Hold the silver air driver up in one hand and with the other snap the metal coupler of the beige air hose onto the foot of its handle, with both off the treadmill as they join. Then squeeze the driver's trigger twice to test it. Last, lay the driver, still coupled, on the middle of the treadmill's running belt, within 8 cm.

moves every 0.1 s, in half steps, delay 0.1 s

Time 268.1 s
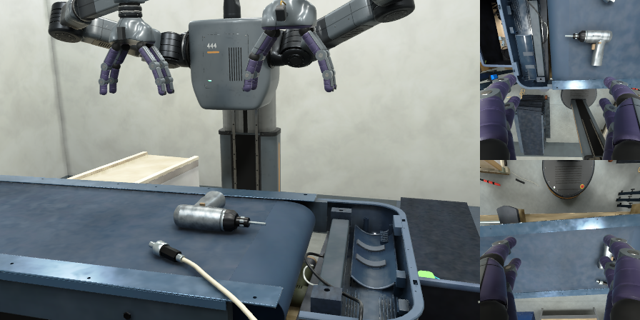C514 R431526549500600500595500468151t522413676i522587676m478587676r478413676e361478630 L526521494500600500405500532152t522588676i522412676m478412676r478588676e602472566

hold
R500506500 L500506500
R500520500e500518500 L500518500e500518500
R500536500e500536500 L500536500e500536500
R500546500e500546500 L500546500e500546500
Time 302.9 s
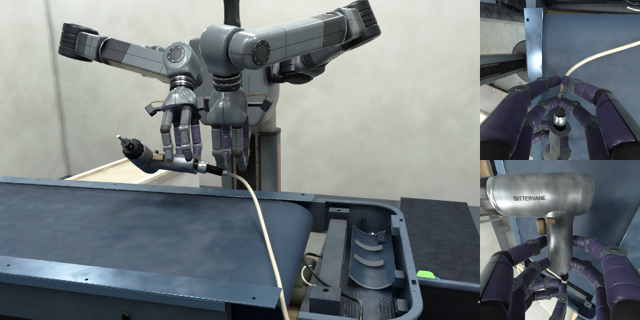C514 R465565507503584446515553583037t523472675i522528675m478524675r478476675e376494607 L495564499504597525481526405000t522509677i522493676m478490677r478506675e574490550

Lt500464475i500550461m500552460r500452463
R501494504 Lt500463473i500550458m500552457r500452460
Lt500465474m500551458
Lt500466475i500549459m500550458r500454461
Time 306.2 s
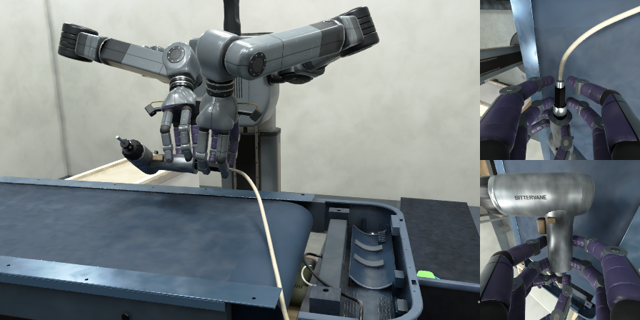C514 R465565507503584446516553583037t523472675i522528675m478524675r478475675e376494607 L486567500493596529473526407019t522519676i522481676m478481676r478521676e573494548

Lt500494499i500506499m500500499
Lt500498499i500502499m500504499r500497499
Lt500485493i500523489m500526489r500476490
Lt500471484i500542475m500544475r500457477
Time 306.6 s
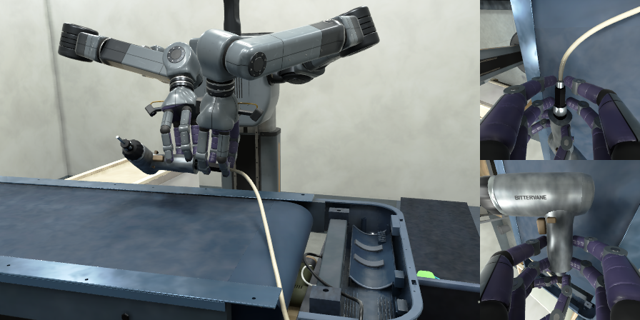C514 R465565507503584446515553583037t523472675i522528675m478524675r478475675e376494607 L486567500493596529473526407011t522515676i522485676m478482676r478521676e573494548

Lt500461475i500553461m500554461r500447464
Lt500464477i500549464m500551464r500450467
Lt500469482i500543472m500545472r500457474
Lt500473485i500539476m500540476r500461479
L499498502499500497500
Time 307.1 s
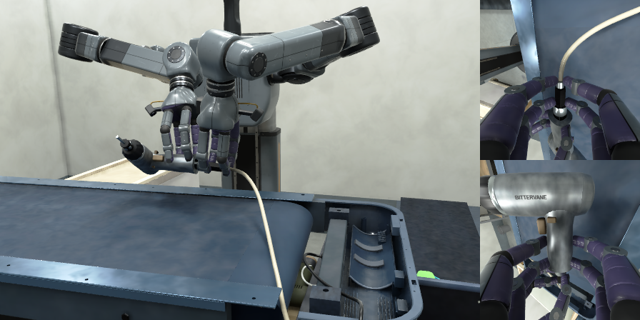C514 R465565507503584445516553583037t523472675i522528676m478524675r478475675e376494607 L486567500493596529473526407007t522513675i522487675m478484676r478518675e573494548

L501496504498498493500
L501494504497498489500t500470484i500541474m500543474r500459477
L503494503498498487500t500467481i500546469m500547469r500454472
L506494502497498489500t500472485i500540476m500541476r500461478
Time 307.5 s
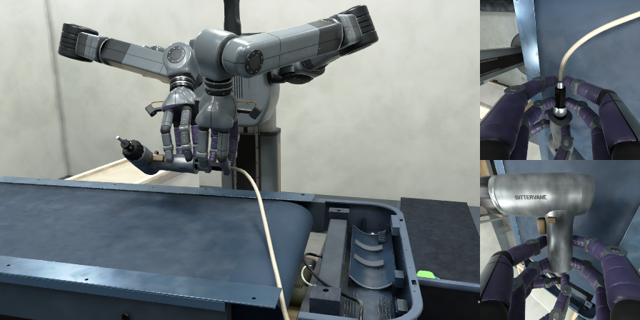C514 R465565507503584446516553583037t523472675i522528676m478524675r478475675e376494607 L487566500498596528475526407007t522514675i522487675m478484676r478518675e570492548

L510498501498498493500t500469482i500543471m500545471r500457474
L515500500t500465479i500547467m500549467r500452470
R497492503 L515500499t500462476i500551462m500553462r500449465
L513500498
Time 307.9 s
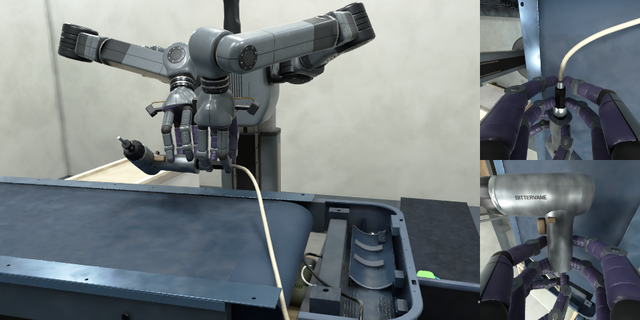C514 R466565507504584445515553583037t523472675i522528676m478524675r478475675e376495607 L487565500501596527477526406007t522513675i522487675m478484676r478518675e570492548

hold
hold
hold
L511502499
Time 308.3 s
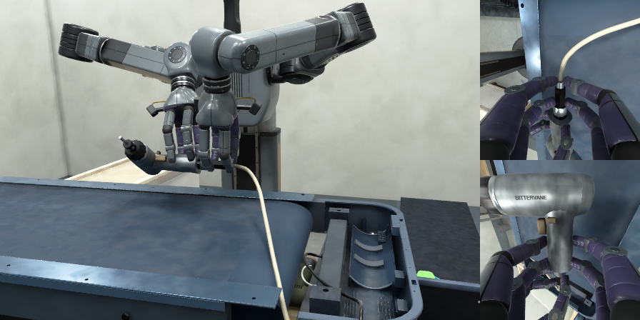C514 R466565507504584445515553583037t523472675i522528676m478524675r478475675e376495607 L488565500501596527477526406007t522513675i522487675m478484676r478518675e571492548

hold
hold
L504500501
L497500503
